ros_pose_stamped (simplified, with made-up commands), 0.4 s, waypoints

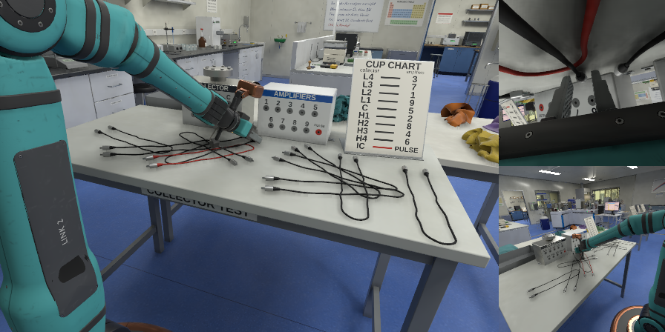R 735 -125 17, 70 -41 -59, 50 86 0, 27. Camera -182 -386 364, 86 26 -43, 30 -95 3
pose: {position: {x: 0.7351, y: -0.1247, z: 0.0166}, orientation: {x: 0.233, y: 0.861, z: -0.118, w: 0.438}}
gripper: {position: 0.0270}

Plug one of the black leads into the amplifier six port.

pose: {position: {x: 0.7352, y: -0.1241, z: 0.0163}, orientation: {x: 0.232, y: 0.859, z: -0.120, w: 0.441}}
gripper: {position: 0.0000}
